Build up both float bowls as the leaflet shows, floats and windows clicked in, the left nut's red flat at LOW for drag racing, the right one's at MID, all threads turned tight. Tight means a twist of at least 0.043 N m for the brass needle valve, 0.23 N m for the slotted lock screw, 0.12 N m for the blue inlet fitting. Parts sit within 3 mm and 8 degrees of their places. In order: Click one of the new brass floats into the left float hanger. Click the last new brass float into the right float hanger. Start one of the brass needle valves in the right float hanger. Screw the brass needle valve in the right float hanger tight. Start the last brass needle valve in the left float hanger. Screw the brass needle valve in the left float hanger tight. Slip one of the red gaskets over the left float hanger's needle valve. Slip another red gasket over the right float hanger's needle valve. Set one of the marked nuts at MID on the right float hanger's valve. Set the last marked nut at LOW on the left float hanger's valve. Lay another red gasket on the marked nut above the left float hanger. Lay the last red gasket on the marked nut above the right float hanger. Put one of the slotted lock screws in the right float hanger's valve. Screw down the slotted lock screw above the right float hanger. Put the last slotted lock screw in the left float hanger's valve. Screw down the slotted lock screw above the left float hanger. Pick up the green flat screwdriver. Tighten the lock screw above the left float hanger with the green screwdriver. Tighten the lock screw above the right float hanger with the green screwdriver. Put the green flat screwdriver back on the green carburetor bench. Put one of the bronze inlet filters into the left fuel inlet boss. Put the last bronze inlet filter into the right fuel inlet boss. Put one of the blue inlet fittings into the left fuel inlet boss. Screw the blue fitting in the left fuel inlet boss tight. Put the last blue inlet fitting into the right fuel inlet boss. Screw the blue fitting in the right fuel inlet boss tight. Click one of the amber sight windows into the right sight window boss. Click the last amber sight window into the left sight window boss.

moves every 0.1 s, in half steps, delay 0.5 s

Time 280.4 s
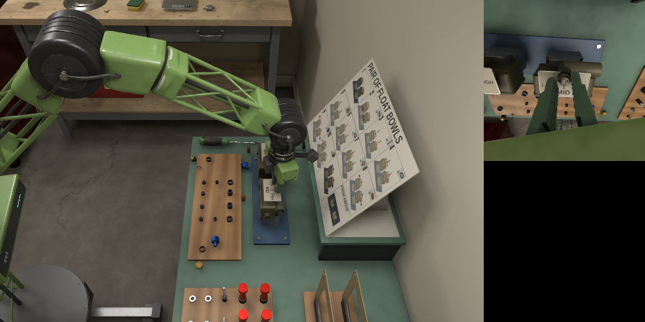C548 R527713413500600500536500407021e423600404

R500500500500422500500
R500500500500422500500
R500500500500424500500
R500500500500424500500
R500500500500422500500
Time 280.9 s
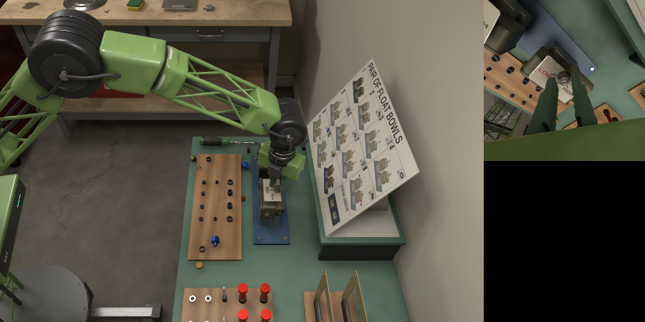C548 R527713413500600500590500456021e423599404

R500500500500422500500
R500500500500422500500
R500500500500422500500
R500500500500422500500
R500500500500422500500
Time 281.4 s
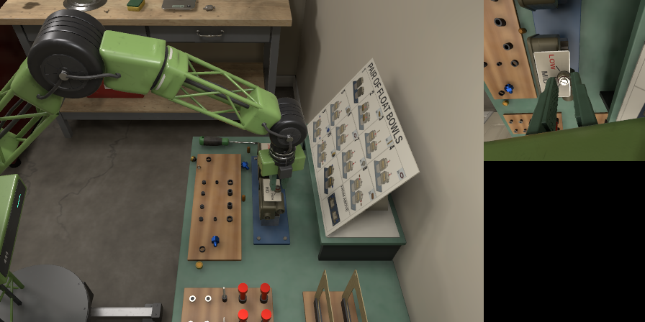C548 R527713413500600500596500529021e423599404

R500500500500422500500
R500500500500424500500
R500500500500424500500
R500500500500422500500
R500500500500422500500
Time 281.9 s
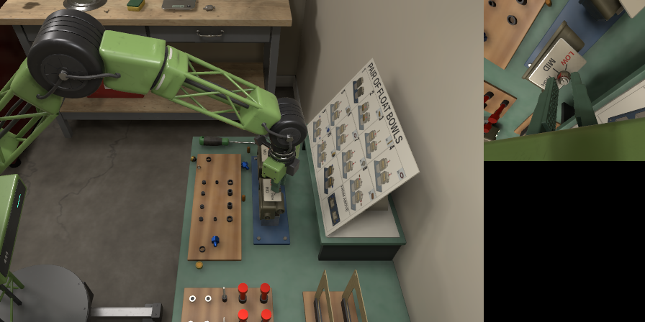C548 R527713413500600500549500587021e423599404

R500500500500422500500
R500500500500422500500
R500500500498422500500
R500500500498422500500
R500500500500422500500
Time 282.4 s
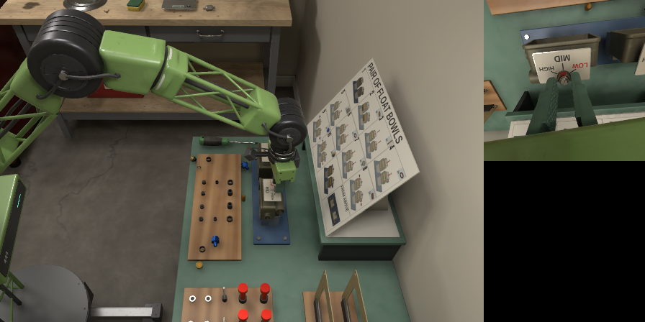C548 R527713413500600500477500597021e423599404

R500500498500422500500
R500500500500424500500
R500500500500424500500
R500500500500422500500
R500500500500422500500
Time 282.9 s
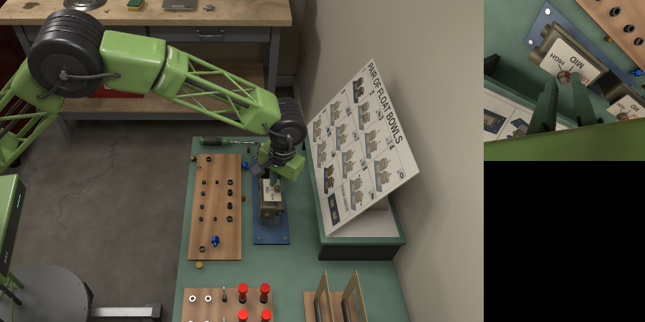C548 R527713413500600500416500554021e423599404

R500500500500422500500
R500500500500422500500
R500500500500422500500
R500500500500422500500
R500500500500422500500
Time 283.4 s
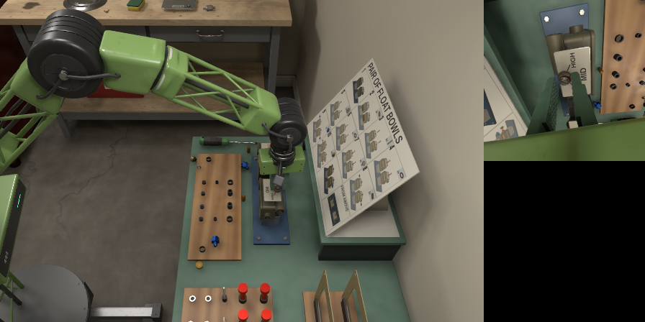C548 R527713413500600500402500482021e423599404

R500500500500424500500
R500500500500426500500
R500500500500450500500
R500500500500480500500
hold
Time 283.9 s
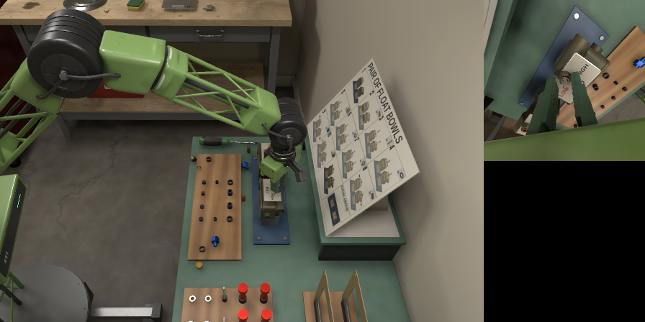C548 R527713413500600500441500419021e423599404

R500500500500500500491
hold
hold
hold
hold
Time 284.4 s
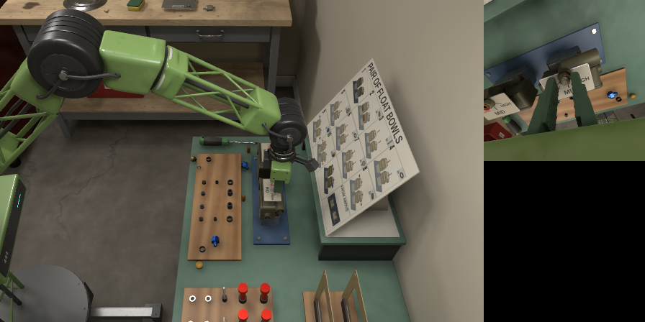C548 R527713413500600500490500401021e423599404

R500502500
R500504500
hold
R500502500500500500494
hold
R502502500500500500496
hold
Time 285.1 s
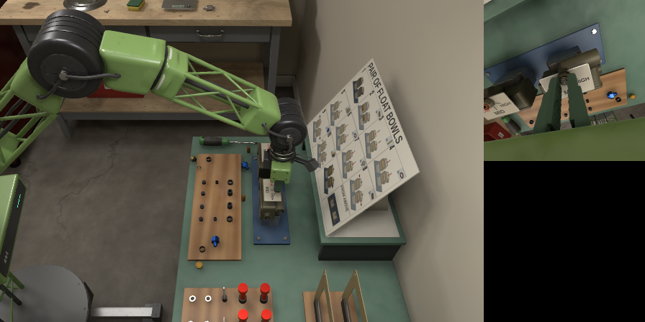C548 R527713413500600500490500401012e423599404

R502502500500502500497
R500502500500528500500
R500502500500560500500
R500502500500576500500
R502502500500578500500
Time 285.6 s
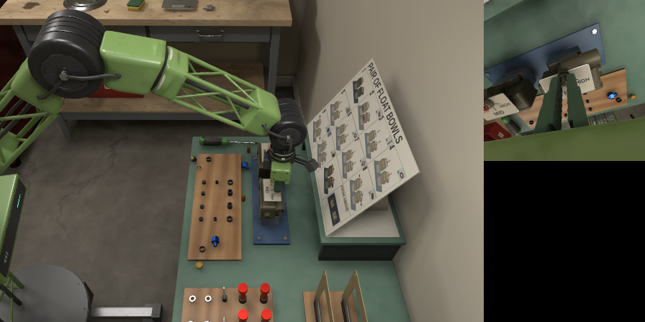C548 R527714413500600500490500401010e423600404

R502502500500578500500
R500502500500578500500
R500502500500580500500
R500502500500580500500
R502502500500578500500
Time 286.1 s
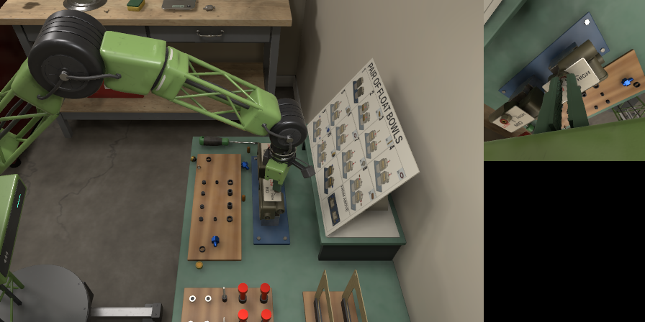C548 R527714413500600500454500411010e423600404

R502500500500578500500
R502500500500578500500
R502500500500578500500
R502500500500578500500
R502500500500578500500
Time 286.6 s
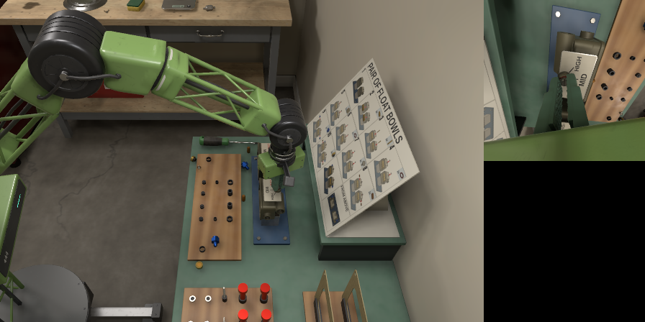C548 R527714413500600500405500468010e423600404

R502500500500578500500
R502500500500578498500
R502500500500578498500
R502500500500578500500
R502500500500578500500
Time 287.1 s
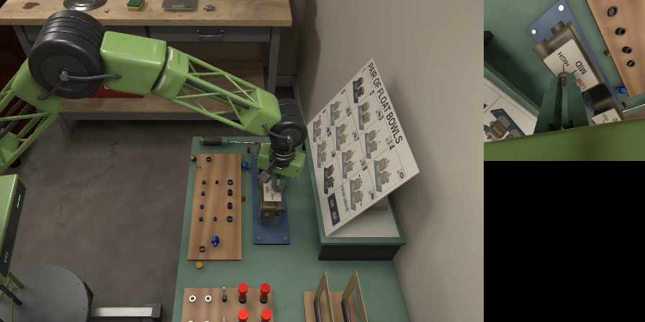C548 R527714413500600500409500541010e423600404

R502500500500578500500
R502500500500578500500
R502500500500578500500
R502500500500578498500
R502500500500578498500
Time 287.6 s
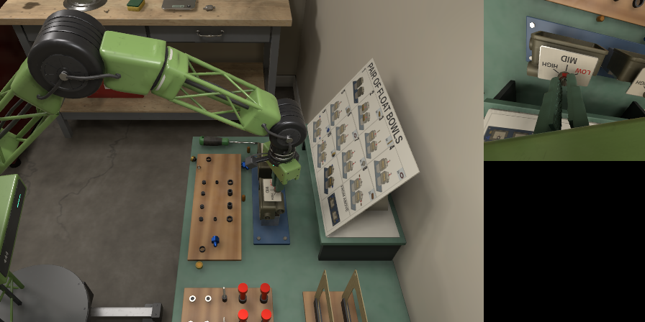C548 R527714413500600500462500592010e423600404

R502500500500578500500
R502500500500576500500
R502500500500552500500
R502500500500520500500
hold
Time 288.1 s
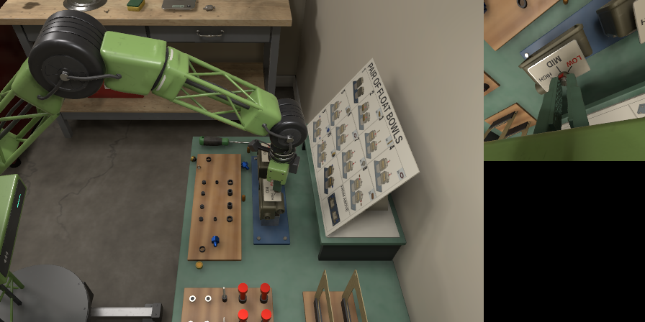C548 R527714413500600500536500593010e423600404

hold
R502500500500534498500
R502500500500566498500
R502500500500576500500
R502500500500578500500
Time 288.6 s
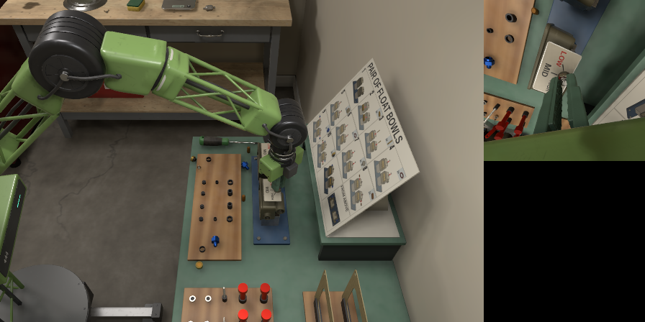C548 R527714413500600500578500562010e423600404

R502500500500578500500
R502500500500578500500
R502500500500578498500
R502500500500578498500
R502500500500578500500
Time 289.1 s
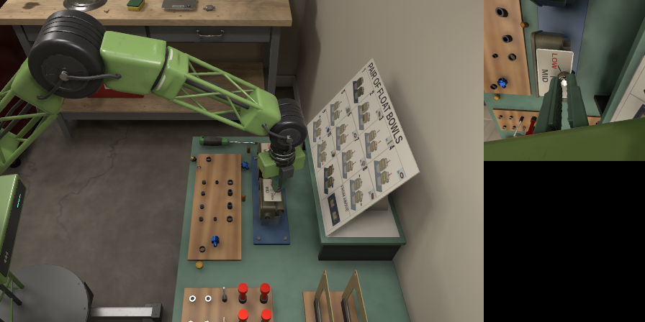C548 R527714413500600500596500526010e423600404

R502500500500578500500
R502500500500578500500
R502500500500578500500
R502500500500572498500
R502500500500544498500
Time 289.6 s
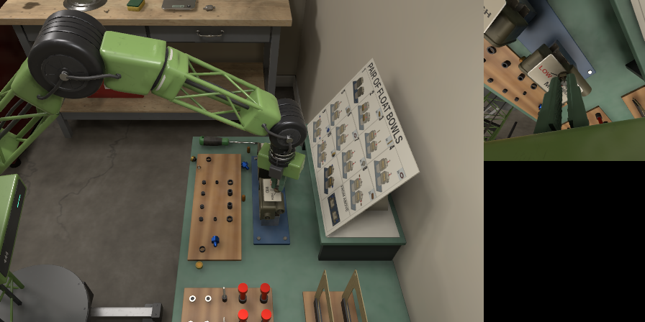C548 R527714413500600500588500453010e423600404

R502500500500516500500
hold
hold
R502500500500498500511
hold
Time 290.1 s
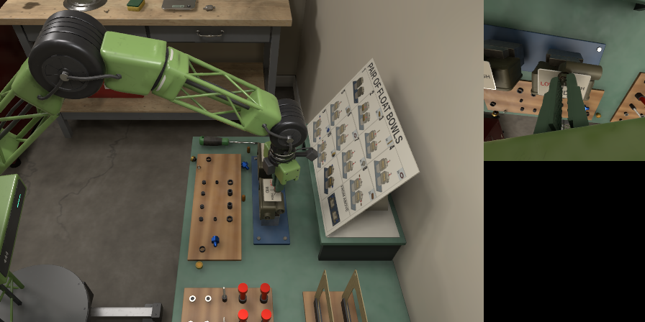C548 R527714413500600500534500406010e423600404

hold
hold
R500498500500494500500
R498498500500466500500
R500498500500438500500
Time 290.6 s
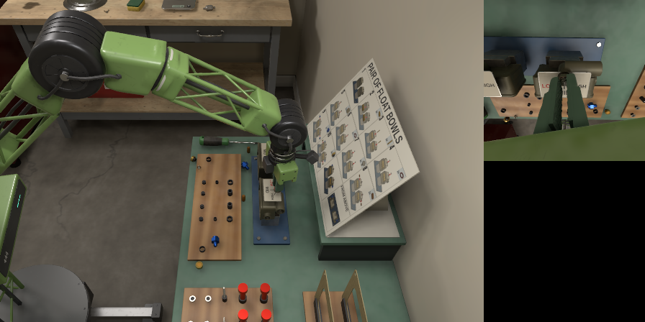C548 R527714413500600500527500404011e423600404

R500496500500426498500
R500498500500422500500
R500500500500422500500
R502502500500422500500
R498498500500422500500
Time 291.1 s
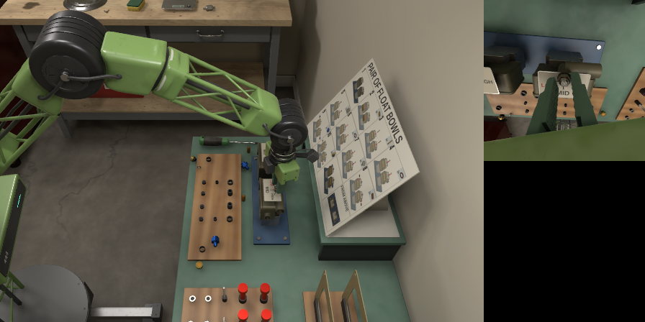C548 R527714413500600500538500408021e423600404

R500500500500422500500
R500502500500422500500
R500500500500422500500
R500498500500422500500
R500500500500422500500
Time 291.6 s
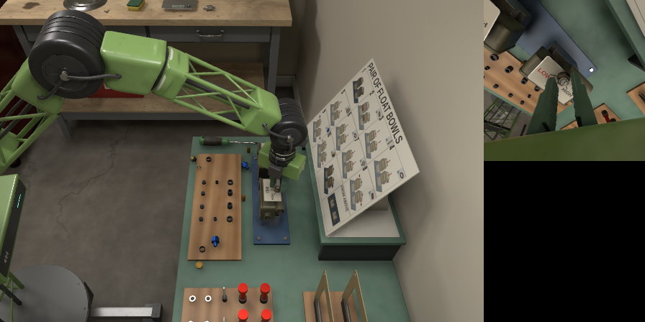C548 R527713413500600500591500458021e423600404

R500502500500422500500
R500500500500424500500
R500500500500424500500
R500500500500422500500
R500500500500422500500
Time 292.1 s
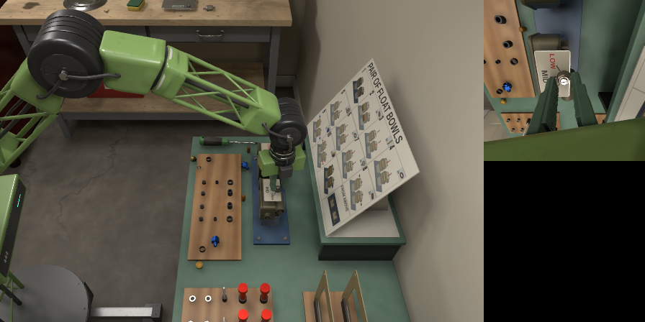C548 R527713413500600500595500532021e423599404

R500500500500422500500
R500500500500422500500
R500500500500422500500
R500500500500422500500
R500500500500422500500
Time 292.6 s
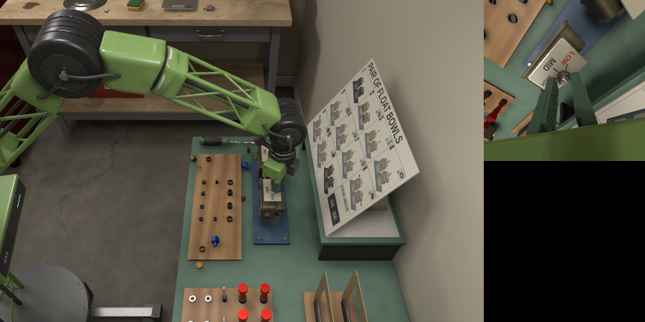C548 R527713413500600500547500588021e423599404

R500500500498422500500
R500500500498424500500
R500500500500428500500
R500500500500456500500
R500500500500486500500
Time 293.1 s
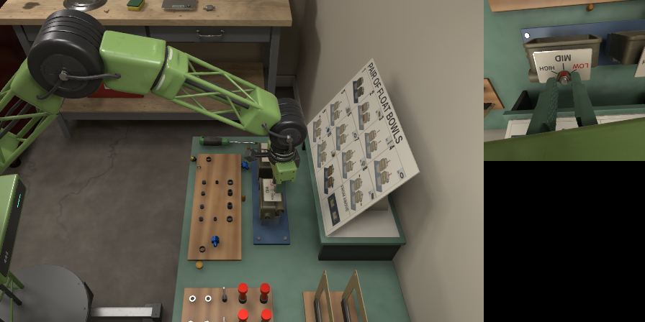C548 R527713413500600500474500596021e423599404

hold
R500500500500500500491
R500500500
hold
hold
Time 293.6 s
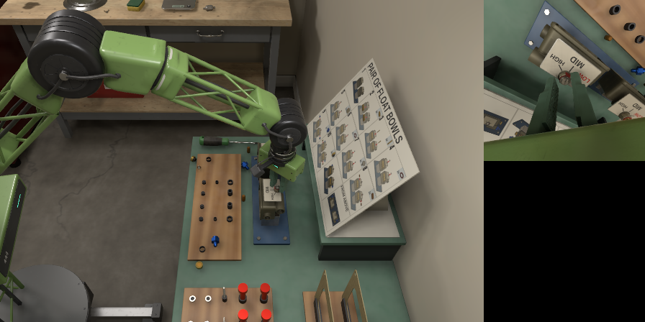C548 R527713413500600500421500562021e423599404

hold
R500502500
R500504500
R500504500
hold
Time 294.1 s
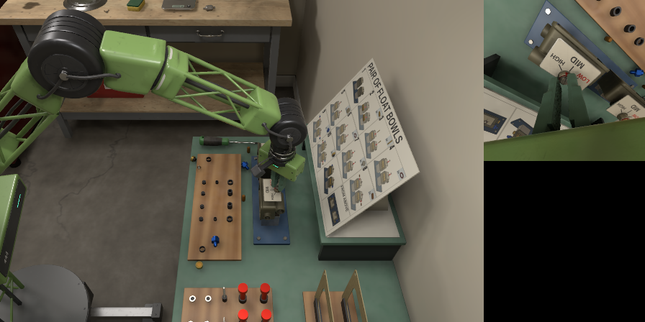C548 R527713413500600500421500561012e423600404

R500502500500500500495
hold
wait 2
R500502500500518500500
R500502500500550500500
R500502500500572500500
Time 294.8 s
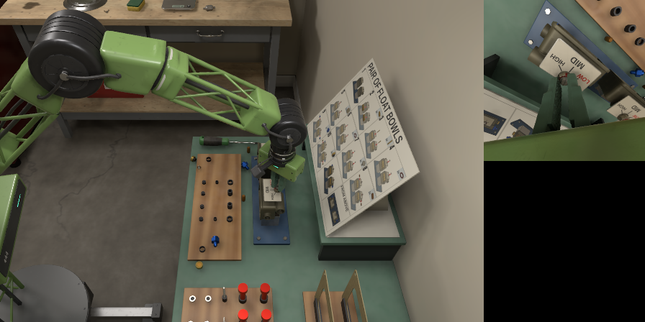C548 R527714413500600500421500561012e423600404

R502502500500578500500
R502502500500578500500
R500502500500578500500
R500502500500580500500
R500502500500580500500
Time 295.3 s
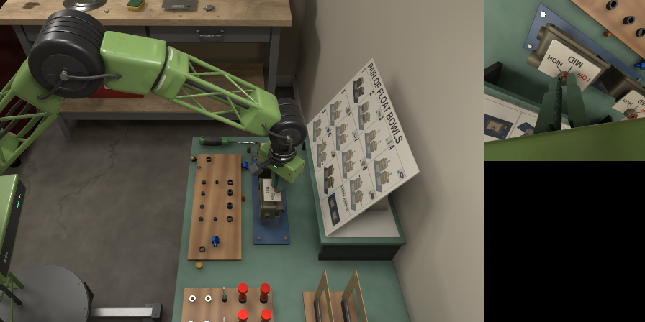C548 R527714413500600500428500569010e423600404

R500502500500578500500
R500502500500578500500
R502502500500578500500
R502502500500578500500
R500502500500578500500
